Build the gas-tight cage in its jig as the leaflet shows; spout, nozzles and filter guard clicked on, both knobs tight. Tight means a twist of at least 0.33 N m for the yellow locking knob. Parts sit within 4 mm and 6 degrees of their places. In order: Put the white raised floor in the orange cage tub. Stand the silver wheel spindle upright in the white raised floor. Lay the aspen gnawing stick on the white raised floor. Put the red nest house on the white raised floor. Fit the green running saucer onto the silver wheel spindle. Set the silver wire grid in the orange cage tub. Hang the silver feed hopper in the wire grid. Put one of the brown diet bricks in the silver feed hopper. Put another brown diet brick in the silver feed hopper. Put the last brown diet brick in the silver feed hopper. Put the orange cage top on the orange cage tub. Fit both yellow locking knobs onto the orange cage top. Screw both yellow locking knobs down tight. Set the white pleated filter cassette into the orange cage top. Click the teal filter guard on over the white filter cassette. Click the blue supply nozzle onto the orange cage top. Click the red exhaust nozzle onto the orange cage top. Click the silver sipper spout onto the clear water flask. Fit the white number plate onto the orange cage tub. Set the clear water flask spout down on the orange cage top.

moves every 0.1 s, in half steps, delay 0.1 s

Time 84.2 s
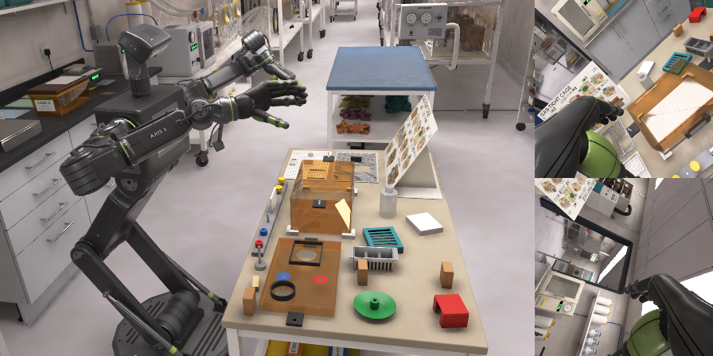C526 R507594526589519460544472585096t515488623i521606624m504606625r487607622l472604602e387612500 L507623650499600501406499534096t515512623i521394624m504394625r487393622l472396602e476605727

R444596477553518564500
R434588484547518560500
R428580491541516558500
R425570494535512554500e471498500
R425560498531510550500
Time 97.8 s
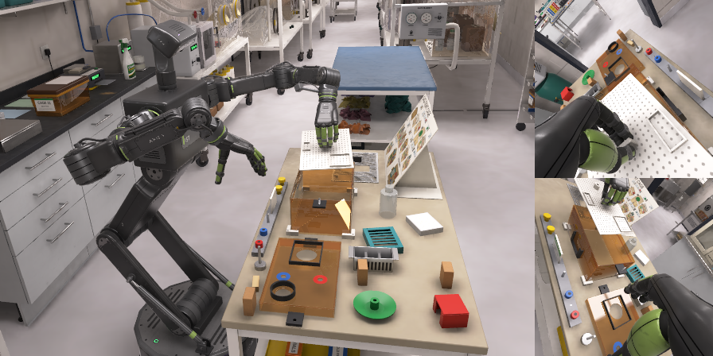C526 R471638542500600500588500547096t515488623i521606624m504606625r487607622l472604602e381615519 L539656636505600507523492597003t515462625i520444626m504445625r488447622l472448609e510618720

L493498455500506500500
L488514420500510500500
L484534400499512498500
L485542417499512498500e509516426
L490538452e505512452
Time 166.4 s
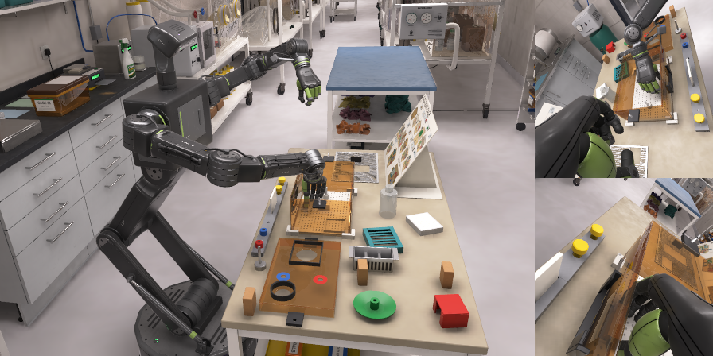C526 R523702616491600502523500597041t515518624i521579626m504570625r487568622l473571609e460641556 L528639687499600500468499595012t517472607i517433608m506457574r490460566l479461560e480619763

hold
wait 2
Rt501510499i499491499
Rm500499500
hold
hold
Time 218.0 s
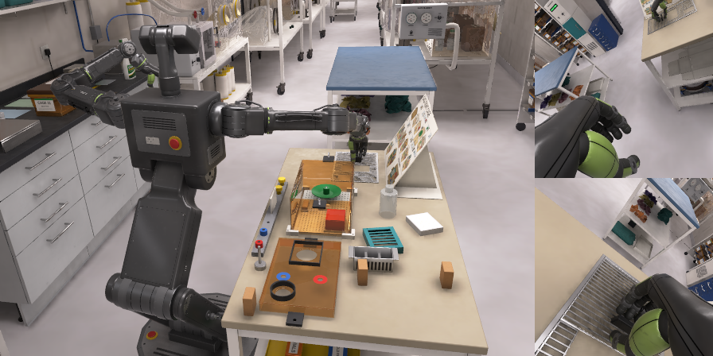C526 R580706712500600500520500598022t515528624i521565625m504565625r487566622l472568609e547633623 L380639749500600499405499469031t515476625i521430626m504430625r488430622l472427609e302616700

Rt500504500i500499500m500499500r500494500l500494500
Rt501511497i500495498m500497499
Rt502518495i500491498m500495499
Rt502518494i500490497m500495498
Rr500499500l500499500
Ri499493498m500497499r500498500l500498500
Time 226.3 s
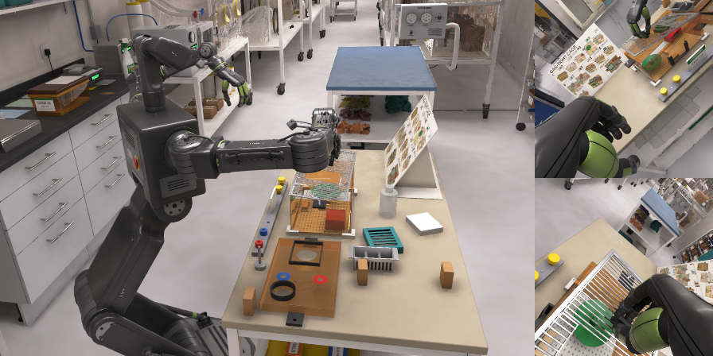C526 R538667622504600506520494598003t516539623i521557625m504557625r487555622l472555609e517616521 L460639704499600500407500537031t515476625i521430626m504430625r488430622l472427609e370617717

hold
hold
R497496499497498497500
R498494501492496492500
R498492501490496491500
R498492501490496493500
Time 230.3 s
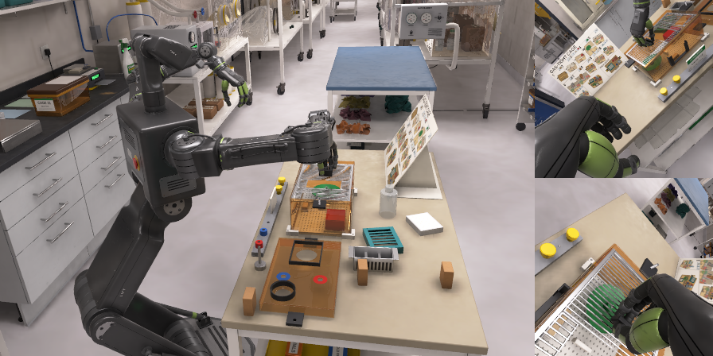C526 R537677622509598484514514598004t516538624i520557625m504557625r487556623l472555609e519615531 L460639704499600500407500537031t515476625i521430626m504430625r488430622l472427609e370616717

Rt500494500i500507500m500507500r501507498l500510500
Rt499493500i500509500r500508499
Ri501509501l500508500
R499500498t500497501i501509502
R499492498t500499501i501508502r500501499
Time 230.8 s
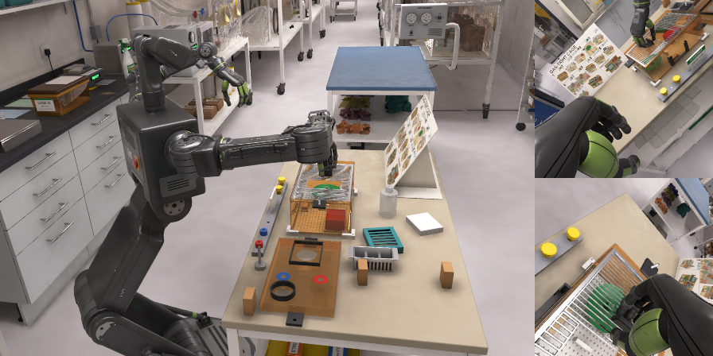C526 R536677622509598484514515598018t515530624i520562624m504564625r488564622l472565609e519615531 L460639704499600500407500537031t515476625i521430626m504430625r488430622l472427609e370616717

R499480498r500500499
R499458498l501500500
R499434498i500496500
R503432483t500487500i500507500m500513500r500512500l500512500
R511442460503500501500t500476500i500519500m500525500r500520501l500523499e490478467
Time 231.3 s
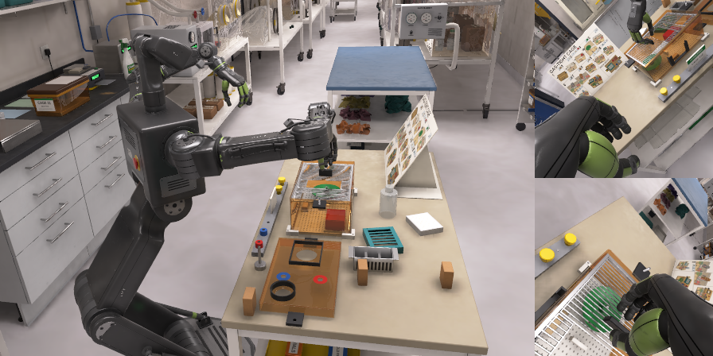C526 R536669622509598484514515598023t515529625i521569626m504564625r488565621l473567609e518612531 L460639704499600500407499538031t515476625i521430626m504430625r488430622l472427609e370616717

R519462430505500502500t500476500i500522500r500519501l499522499
R528480400505502502500m500515500r500516500l500513498
R531496383506502504500
R532506381506502504500l501501500
R533512382504500505500e460524415
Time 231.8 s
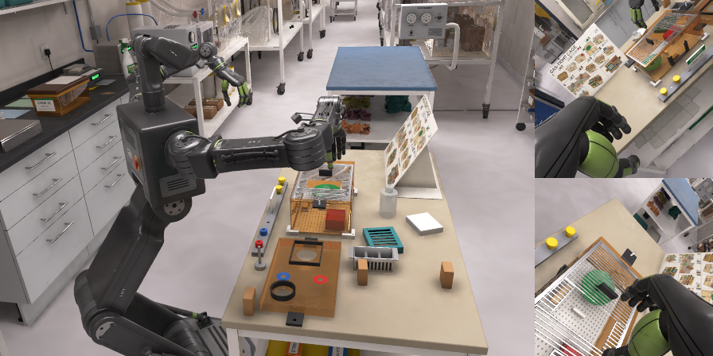C526 R542660602507599488514511598071t515504625i521590626m504590625r487589622l472589609e513612512 L460639704499600500407500537031t515476625i521430626m504430625r488430622l472427609e370616717

R534516384504500505500e458522425
R534520384506502504500e456526432
R532526385505502502500e454526437
R532530385505502502500
R530534386504502505500
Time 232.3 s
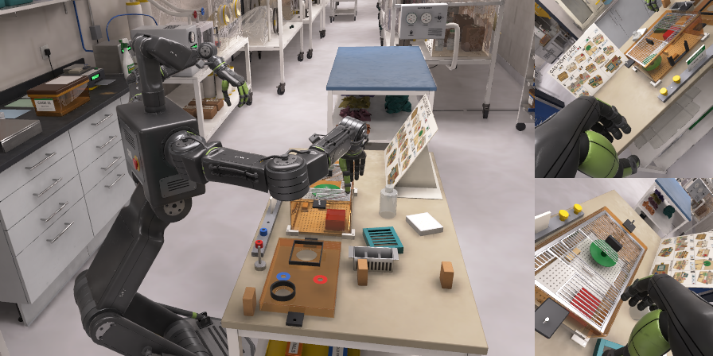C526 R551665571504600494515506599072t515503625i521591626m504590625r487591622l472592608e501620492 L460639704499600500407500537031t515476625i521430626m504430625r488430622l472427609e370616717

R530538390504500505500
R531546392505500502500
R528556400505502502500
R524566411
R518566433503500501500
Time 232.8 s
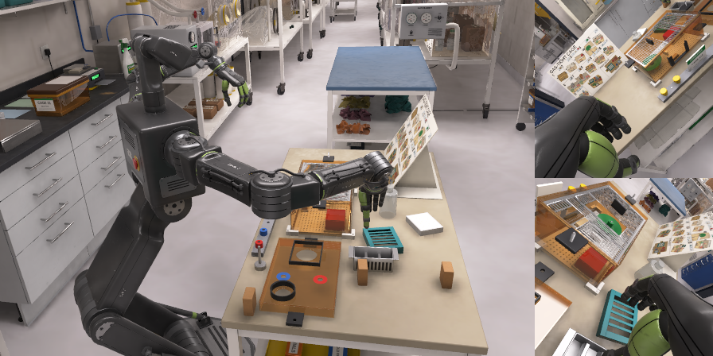C526 R560680539501600500516500599072t515503625i521591626m504590625r487591622l472592608e492625483 L460639704499600500407499537031t515476625i521430626m504430625r488430622l472427609e370616717

R509554461
R502534486
hold
hold
hold
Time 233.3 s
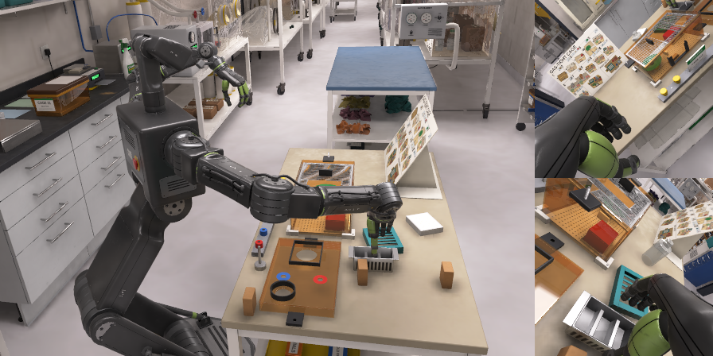C526 R562690532500600501516499599072t515503625i521591626m504590625r487591622l472592608e493627483 L460639704499600500407499537031t515476625i521430626m504430625r488430622l472427609e370616717

hold
hold
R496498502
hold
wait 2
R497516499
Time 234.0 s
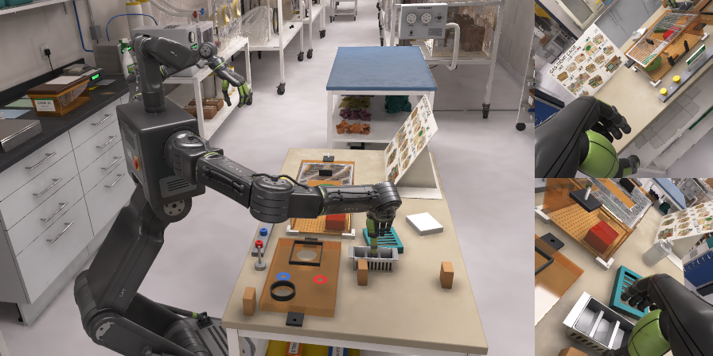C526 R562690532500600500516500599072t515503625i521591626m504590625r487591622l472592608e493627483 L460639704499600500407499537031t515476625i521430626m504430625r488430622l472427609e370616717

R497536499500502500500
R498540501
R498530501
R497514499
R497502499
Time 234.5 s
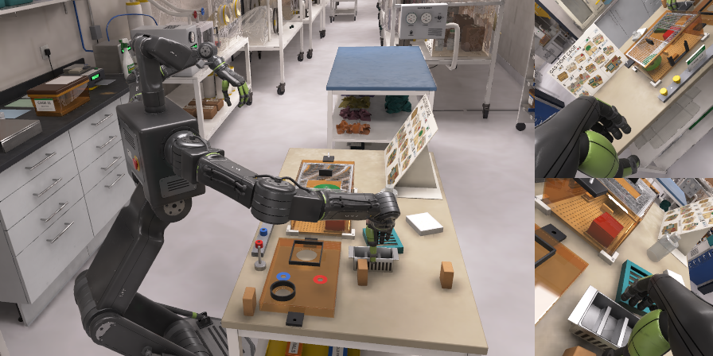C526 R562698532500600500517500599072t515503625i521591626m504590625r487591622l472592608e494629484 L460639704499600500407499537031t515476625i521430626m504430625r488430622l472427609e370616717

R497498499500500500500
Rt500504500i500496500m500494500r500495500l500493501
Rt500511500i500490500m500488500r500489500
Ri500490500m500488500r500488500l500493501
Rt500509500i500491500m500495500r500495500l500495500
Rt500497500m500501500r500497500l500495500
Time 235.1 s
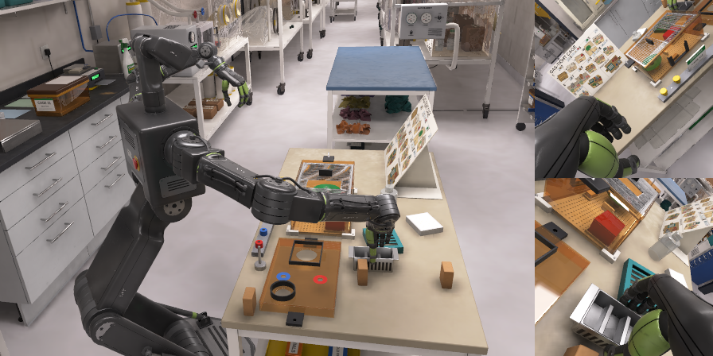C526 R562698532500600500517500599055t515511625i521581626m504581626r487581622l473584609e494629484 L460639704499600500407499537031t515476625i521430626m504430625r488430622l472427609e370616717

Rt500506499i500498499m500498499r500499500l500494500
Rt501515498i499495499m500495499r500498500
Rt501523497i499492499m500493499r500497499
Ri500491499
Rt500522497i500487499m500491499r500496499l500497500
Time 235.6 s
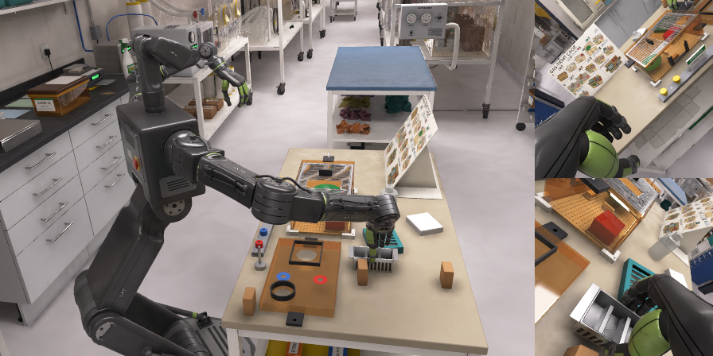C526 R562699532500600500517500599052t516513624i521580625m504580625r487580622l473578609e494629484 L460639704499600500407499537031t515476625i521430626m504430625r488430622l472427609e370616717

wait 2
Ri500488498
Rt499520496i500489498
Rt499519497i500490499r501497500
Rt499518497i500491499m501493498
Rr500498500
R498494501t499517498i500492499
R498478501m500493499
R497456503t499519497i500491499
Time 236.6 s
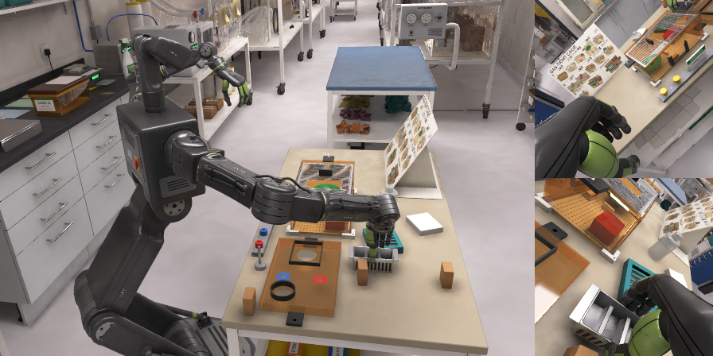C526 R562698532500600500517500599052t515512624i521579625m504579625r487579621l472575609e494629484 L460639704499600500407499537031t515476625i521430626m504430625r488430622l472427609e370616717

R494420511
R489392525
R480386548e496476495 Le499500498
R473396571
R467408589
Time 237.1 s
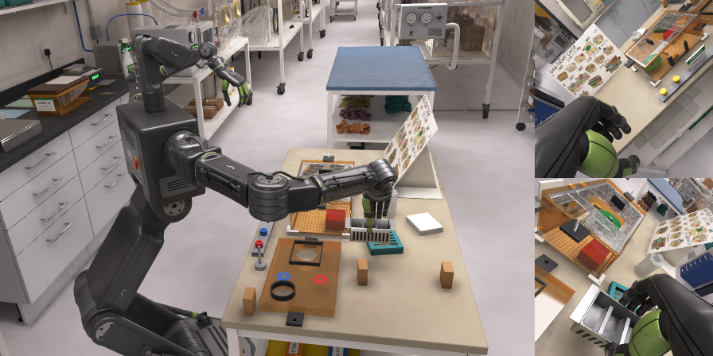C526 R559675540500600500517500599052t515512624i521579625m504579626r487580622l472575609e491625482 L460639704499600500407499537031t515476625i521430626m504430625r488430622l472427609e370616717

R463424600t500518497
R460436607
R457446611501502502500
R455458616e535476539
R454470619e538472546
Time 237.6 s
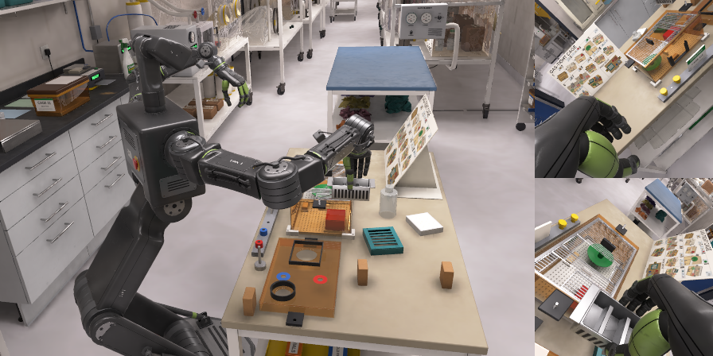C526 R548656571499600500518500598052t515512624i521579625m504579626r487580622l472575609e499619490 L460639704499600500407499538031t515476625i521430626m504430625r488430622l472427609e370616717

R453482621e542478556
R454496619e544482564
R456520614502502499500e540486565
R460538601e535490563
R472548565
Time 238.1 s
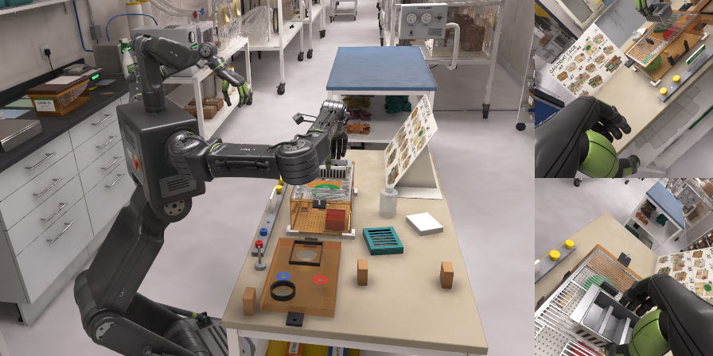C526 R538658600499600500519500598052t515512624i521579625m504579626r487580622l472575609e509614504 L460639704499600500407499537031t515476625i521430626m504430625r488430622l472427609e370616717

R487544530
R496526506
hold
R500498496
hold
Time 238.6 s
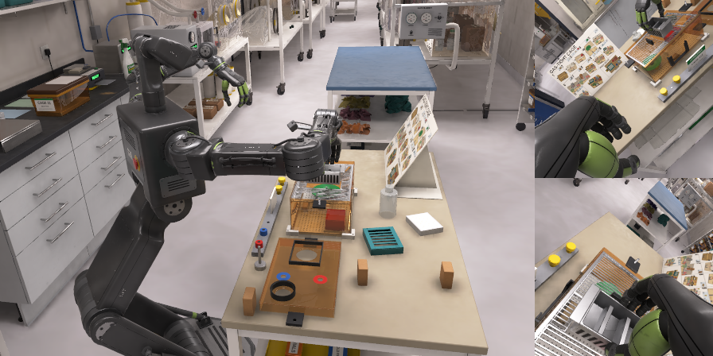C526 R535665607500600501519500598052t515512624i521579625m504579626r487580622l472575609e512616510 L460639704499600500407500538031t515476625i521430626m504430625r488430622l472427609e370616717

hold
hold
R500498496
hold
hold
R499498498
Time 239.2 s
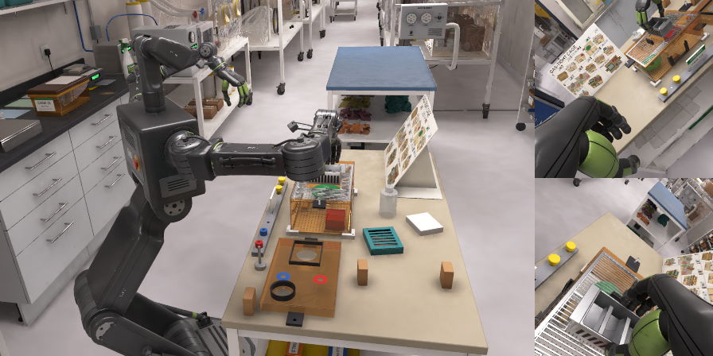C526 R536666607500600501519500598052t515512624i521579625m504579626r487580622l472575609e512616510 L460639704499600500407499537031t515476625i521430626m504430625r488430622l472427609e370616717

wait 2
R497506497
R495516498499502498500
R497522497
R499522498t501518498m500492498
R499526498
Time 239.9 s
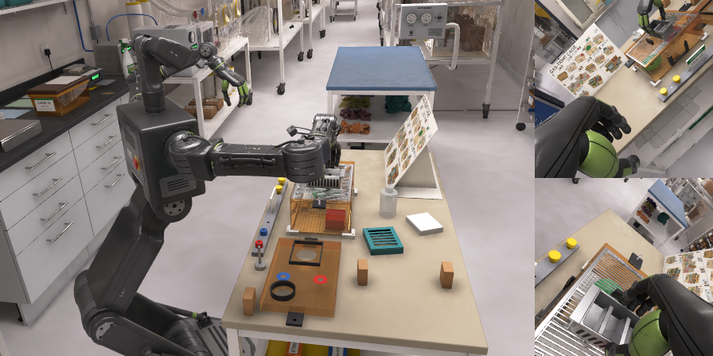C526 R535669606500600500520500598052t515512624i521579625m504579626r487580622l472575609e512617510 L460639704499600500407500537031t515476625i521430626m504430625r488430622l472427609e370616717

R499532498
R499530498
R499524498
R497512499
hold
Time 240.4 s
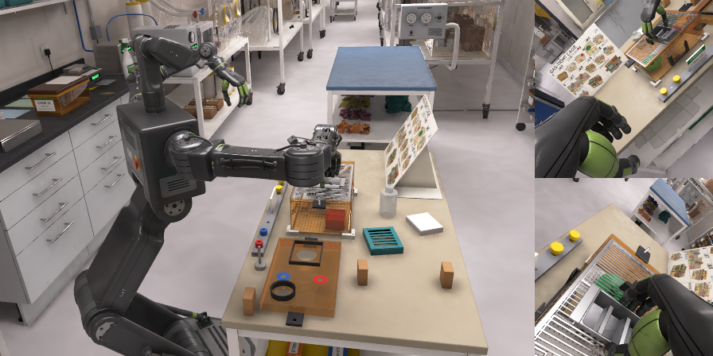C526 R536677607500600500520500598052t516512624i521579625m504579625r487579621l472575609e513620510 L460639704499600500407499537031t515476625i521430626m504430625r488430622l472427609e370616717

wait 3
R498500496t500515499i500494500m500495499
Rt500505500i500498500m500498500r500499500
Rt500499500i500501500m500501500r500501500l500501500
R499500498t500497500i500503500m500503500r500504500l500504500
Rt500495500i500505500m500505500r500506500l500506500
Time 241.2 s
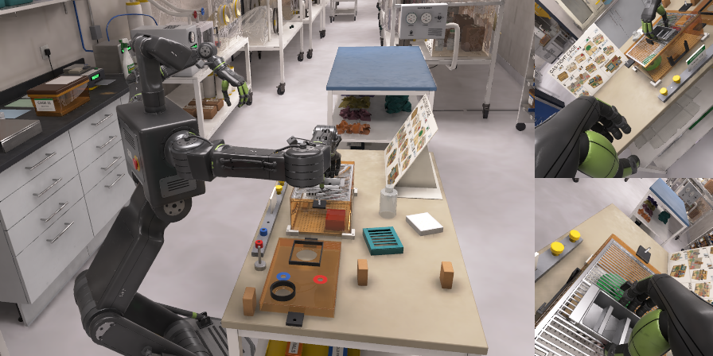C526 R535677606500600501520499598054t516510624i521580625m504580625r487580622l472575609e513620510 L460639704499600500407500537031t515476625i521430626m504430625r488430622l472427609e370616717

Rt500494500i500509500m500509500r500508500l500512500
Rt500496500i500509500m500509500l500510500
Rt500499500i500507500m501508500r500503500
R498498501m501508500l500503499
R498484501i500499500
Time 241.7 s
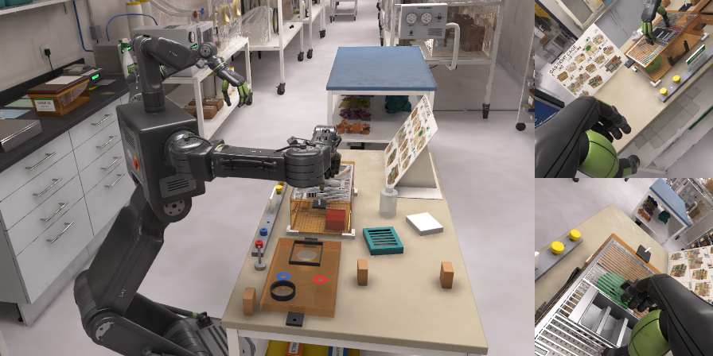C526 R535677606500600500520500598067t515505625i521590626m504585625r487588622l472589609e513620510 L460639704499600500407500538031t515476625i521430626m504430625r488430622l472427609e370616717

R500468500500502500500i500497500m500507500
R503452497m500505500e497478497
R509446485500506500500t500506500i500495500m500495501r500494500l500494501
R531458456500520500500t500512500i500489500m500489501r500488500l500487501
R553472426500534500500i500489500m500488500r500488500
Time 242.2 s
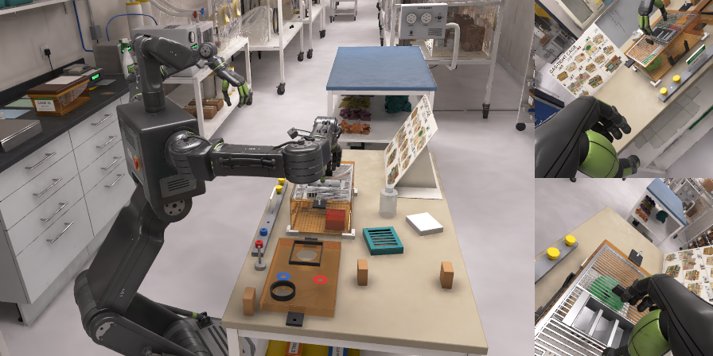C526 R537669605500600500522500598068t516506625i521587626m504591625r487587622l472589609e512617508 L460639704499600500407499537031t515476625i521430626m504430625r488430622l472427609e370616717

R566486407500542500500t499509500i500494500m500488500r500495500l500497500
R572496400500544500500t499502500i500495500m500494500r500497500l500498499
R573504399500546500500t500502500m500495500e470506457
R572508400500546500500t500504499i500495499m500499499e473506464
R572508402499546498500t500501500i500499500m500498500e475506469
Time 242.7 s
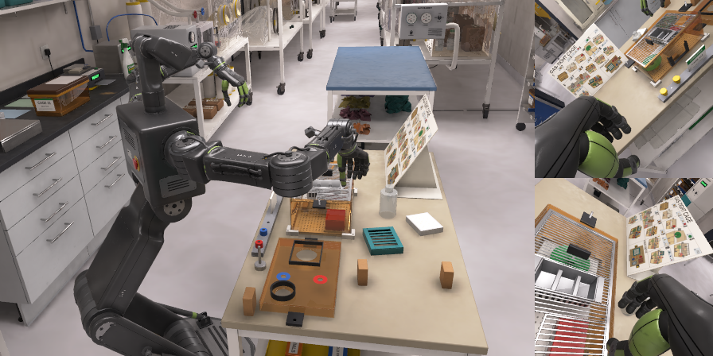C526 R554666582500600501557500582043t515518625i521575626m504576626r487576622l472577609e503618495 L460639704499600500407500537031t515476625i521430626m504430625r488430622l472427609e370616717

R572512400499546498500e481506478
R572514400500546500500
R572516400500546500500
R572518402499546498500
R572520402499544498500
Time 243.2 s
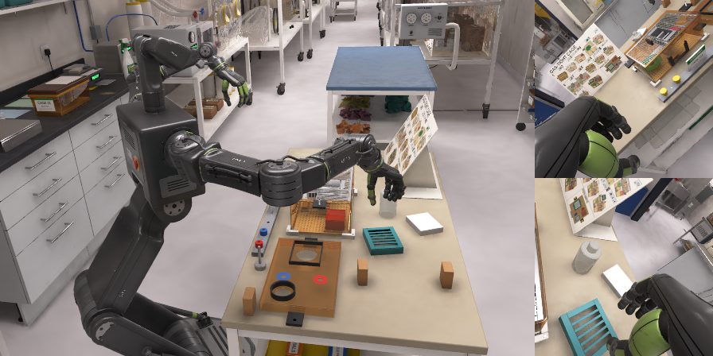C526 R574670555500600501586500551040t515519625i521574626m504574626r487575622l472577609e498620489 L460639704499600500407499537031t515476625i521430626m504430625r488430622l472427609e370616717

R571522403497544499500
R571524403497546499500
R571526405499546498500e522496525
R570530406499544498500
R568534411499542498500
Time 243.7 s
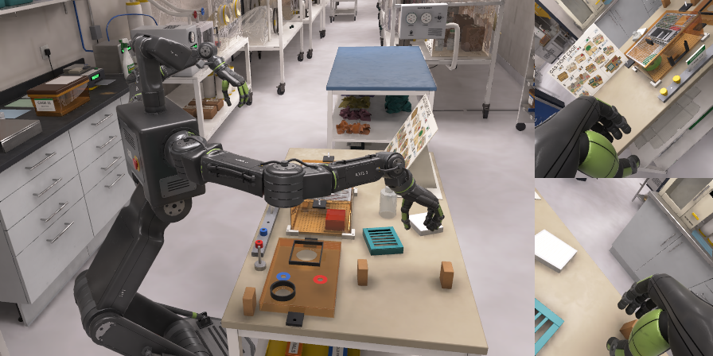C526 R593677528499600501599501511040t515519625i521574626m504574626r487575622l472577609e501622491 L460639704499600500407499537031t515476625i521430626m504430625r488430622l472427609e370616717

R558542419500538500500
R541538445499526498500
R524532470499516498500
R509516490
R501504497
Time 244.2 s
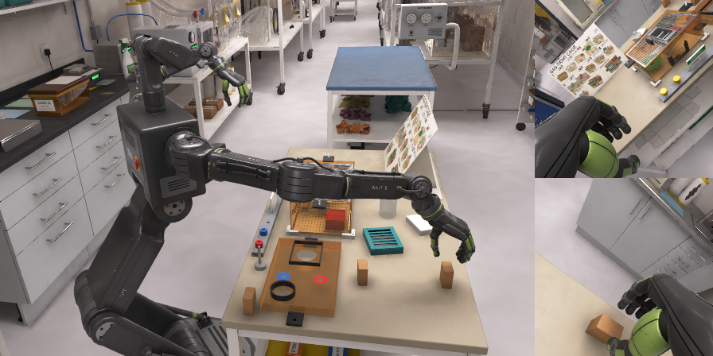C526 R607688510499600501598501482040t515519625i521574626m504574626r487575622l472577609e508626501 L461639704499600500407499537031t515476625i521430626m504430625r488430622l472427609e370616717

hold
hold
hold
hold
R497496503
hold
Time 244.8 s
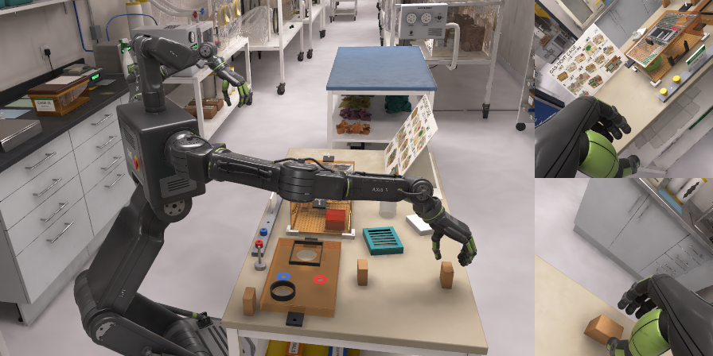C526 R607689509500600501598500481040t515519625i521574626m504574626r487575622l472577609e509626502 L460639704499600500407499537031t515476625i521430626m504430625r488430622l472427609e370616717

R496496502
hold
hold
R497516499497500499500
R496536500
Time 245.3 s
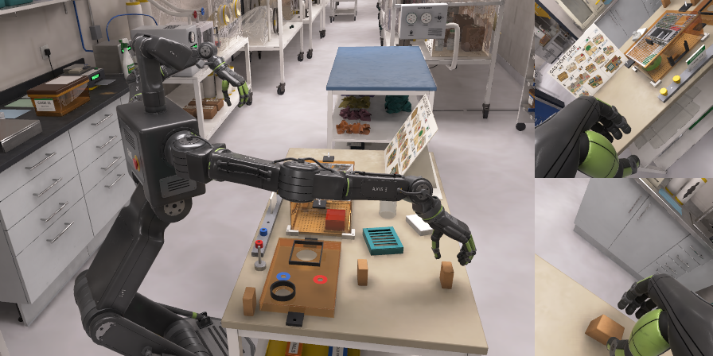C526 R607689510500600501598500481040t515519625i521574626m504574626r487575622l472577609e509626502 L460639704499600500407499537031t515476625i521430626m504430625r488430622l472427609e370616717

R496540500
R497530499
R497516499
hold
hold
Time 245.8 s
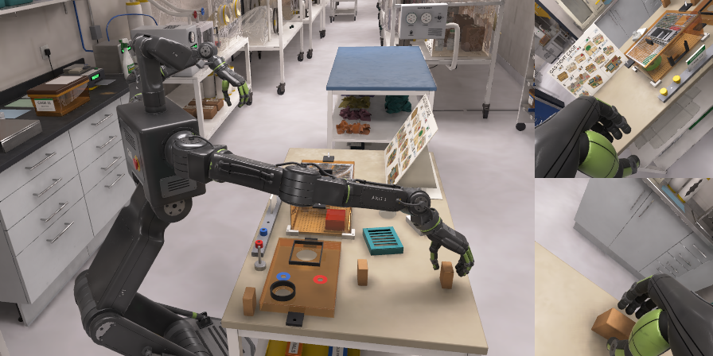C526 R607697509500600500598500481040t515519625i521574626m504574626r487575622l472577609e509629503 L460639704499600500407499537031t515476625i521430626m504430625r488430622l472427609e370616717

R498496501t500506500i500493500m500493500r500494500l500493500
Rt500512500i500488500m500488500r500488500l500488500
Rt500509500i500491500m500491500r500491500l500491500
Rt501506499i500497499m500498499r500493500l501494500
Rt501511497i499495498m500498498r500495500l501495500
Rt502517495i499492497m500496498
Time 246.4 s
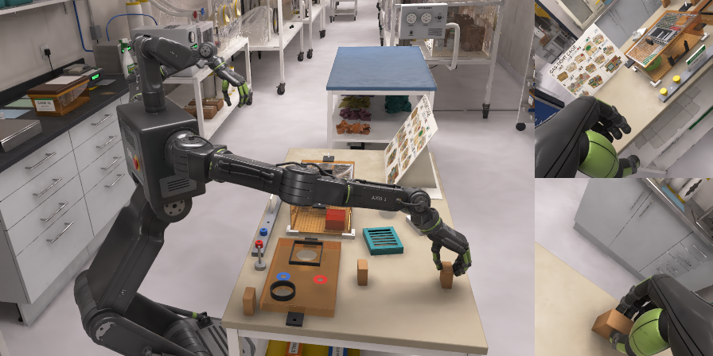C526 R607697510500600500598500481023t515527625i521565626m504565626r487565622l472566609e509629503 L460639704499600500407499537031t515476625i521430626m504430625r488430622l472427609e370616717

Rt501516495i499491497r501497499
Ri500490498m500496499r501496499
Rt500514496m500496499
Rr500497499
Rt499514496i500490497r500497499
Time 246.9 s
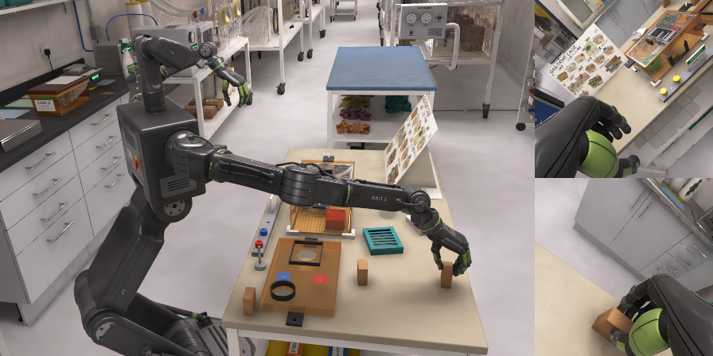C526 R607697510500600500598500481019t516530624i521565625m504564625r488562622l473562609e509629503 L460639704499600500407499537031t515476625i521430626m504430625r488430622l472427609e370616717

hold
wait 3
R497496499
hold
hold
hold
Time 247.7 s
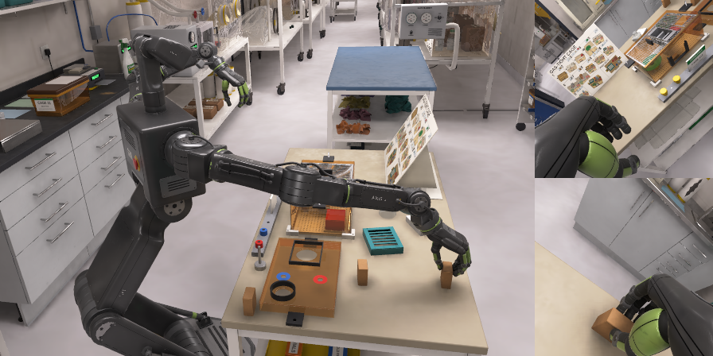C526 R607697509500600500598500481019t516530624i521564625m504564625r487562622l473562609e509629503 L460639704499600500407499537031t515476625i521430626m504430625r488430622l472427609e370616717

R497478499
R495456504
R483436525500496500500
R466424550500492500500e480460470
R451424572500490500500t498515496
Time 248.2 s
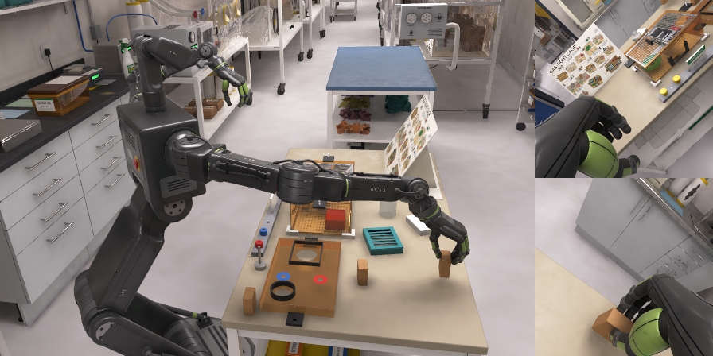C526 R605687513500600500599500483019t516530624i521564625m504564625r487562622l473562609e508626500 L460639704499600500407499537031t515476625i521430626m504430625r488430622l472427609e370616717

R440428592500488500500
R435434601501486502500
R434440604501484502500
R435446605501484502500e498480501
R433448606501486502500e504476509
